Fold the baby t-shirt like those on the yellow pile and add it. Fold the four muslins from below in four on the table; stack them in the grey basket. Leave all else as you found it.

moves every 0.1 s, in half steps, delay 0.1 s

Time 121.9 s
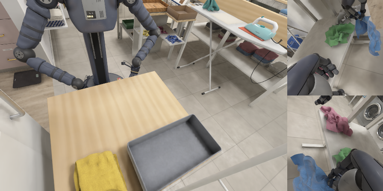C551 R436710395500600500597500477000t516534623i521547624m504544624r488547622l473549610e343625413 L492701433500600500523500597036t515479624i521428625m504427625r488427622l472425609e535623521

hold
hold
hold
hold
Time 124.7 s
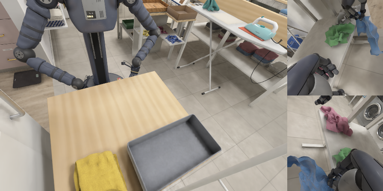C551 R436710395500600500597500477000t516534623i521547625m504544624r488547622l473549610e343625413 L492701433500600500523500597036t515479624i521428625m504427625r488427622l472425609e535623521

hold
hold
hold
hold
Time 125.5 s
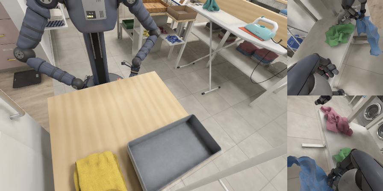C551 R436710395500600500597500477000t516534623i521547625m504544624r488547622l473549610e343625413 L492701433500600500523500597036t515479624i521428625m504427625r488427622l472425609e535623521

hold
hold
hold
hold
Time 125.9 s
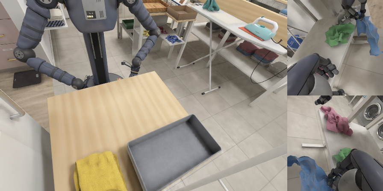C551 R436710395500600500597500477000t516534623i521547625m504544624r488547622l473549610e343625413 L492701433500600500523500597036t515479624i521428625m504427625r488427622l472425609e535623521

hold
hold
hold
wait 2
Le486510511
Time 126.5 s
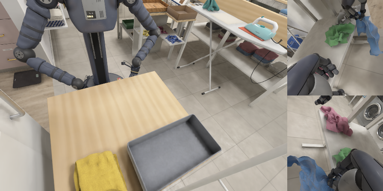C551 R436710395500600500597500477000t516534623i521547625m504544624r488547622l473549610e343625413 L492701433500600500523500597036t515479624i521428625m504427625r488427622l472425609e535623521

Le470520523
Le461524527
Le457526527
Le454526526
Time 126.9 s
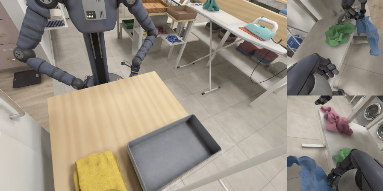C551 R436710395500600500597500477000t516534623i521547625m504544624r488547622l473549610e343625413 L492701433500600500523500597036t515479624i521428625m504427625r488427622l472425609e529626525

Le452526524
Le462518516
hold
hold
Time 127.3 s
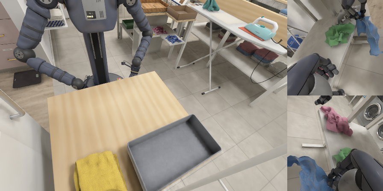C551 R436710395500600500597500477000t516534623i521547625m504544624r488547622l473549610e343625413 L492701433500600500523500597036t515479624i521428625m504427625r488427622l472425609e520631530

hold
hold
R500488508 L514486509500504500500
R500476518500498500500 L530472518500506500500
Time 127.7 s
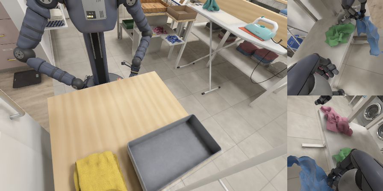C551 R436710396500600500597500477000t516534623i521547625m504544624r488547622l473549610e343625413 L493701433500600500524500597036t515479624i521428625m504427625r488427622l472425609e520631530

R502460530 L550456526500510500500
R503446536500498500500 L560444533500514500500
R505438536500498500500 L562436534500514500500
R510436531500496500500 L555434531500514502500
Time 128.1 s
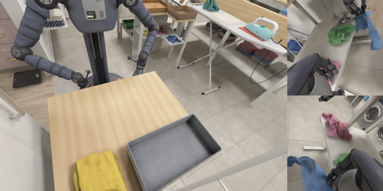C551 R436701402500600500598500478000t516534623i521547625m504544624r488547622l473549610e339624415 L504691439501600500532500595036t515479624i521428625m504427625r488427622l472425609e532620533

R515434525500496500500 L548432525500514502500
R518430519500494500500 L541432520500514500500
R524424516500492500500 L534430515500512500500
R529420514500492500500 L529428514500512500500
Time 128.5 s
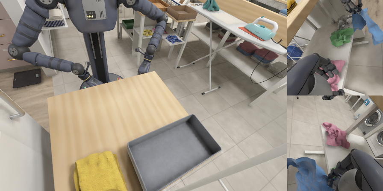C551 R439686407500600500598500482000t516534623i521547625m504544624r488547622l473549610e337622414 L513676444500600500541500591036t515479624i521428625m504427625r488427622l472425609e546601536

R534416515502490500500 L529426512500512500500
R536412515502490500500 L527426513502512502500
R534410515500490500500 L524426509502512502500
R531408514500490500500e539488459 L520426508500512500500
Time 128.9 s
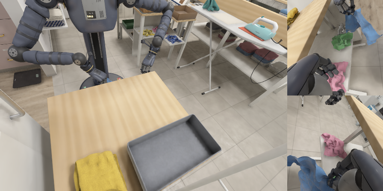C551 R447667410500600500599500489000t516534623i521547625m504544624r488547622l473549610e342620408 L519660447500600500549500587036t515479624i521428625m504427625r488427622l472425609e553583537

R527408511500490500500 L518426507500512500500
R520410508500490500500 L515428505500510502500
R515412501 L515432501499506506500
R509412494502500498500 L514436499500500510500
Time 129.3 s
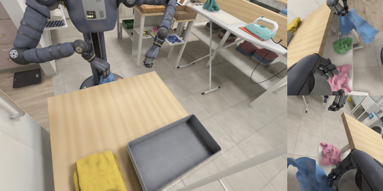C551 R452648413500600499600500496000t516534623i521547625m504544624r488547622l473549610e350618400 L523644448500600500556500583036t515479624i521428625m504427625r488427622l472425609e555567538

R509412486501506496500 L520436488499494515500
R512412477499510496500 L524438477500490518500
R515412466499510496500 L528440466500488520500
R518414459499510494500 L529442461500488520500
